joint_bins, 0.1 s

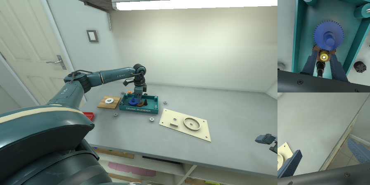R joints 92 52 -86 136 -130 98 -85, 451 -203 153, 69 -18 -70, -26 -96 -1, 110. L joints 81 61 -80 90 -94 92 -32, 491 361 50, 0 -1 -100, 87 49 0, 31. Torso joints 336. Base. Head 39 34. Camera 99 55 444, 65 52 -56, 62 -78 0

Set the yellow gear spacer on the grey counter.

128 128 128 128 128 128 128 255 128 128 128 128 127 128 129 73 128 128 128 128 128 128
